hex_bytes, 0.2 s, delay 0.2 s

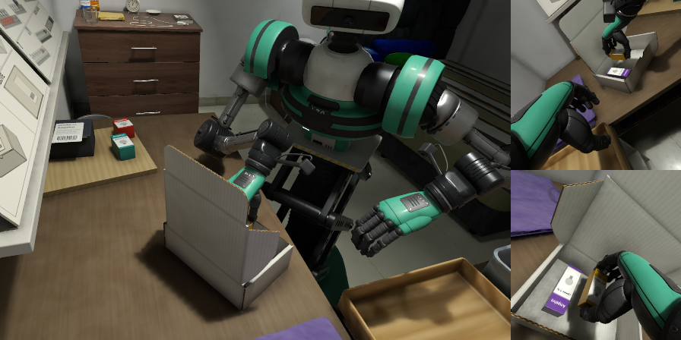R 22 543 560, -3 99 -12, -65 -11 -75, 66, tips 15 7 125, 21 87 125, 4 87 125, -12 83 122, -27 85 109. L 290 482 504, -18 98 5, 95 16 27, 57, tips 15 -11 124, 22 -84 126, 4 -83 126, -12 -83 121, -28 -85 109. Base. Camera 1402, 6 56 83, 99 -11 0

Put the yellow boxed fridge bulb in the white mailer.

7F67D393B800800800789800800800800800800800800800800800800800800800800800800800800800681800800800800800800800800800800800800800800800800800800
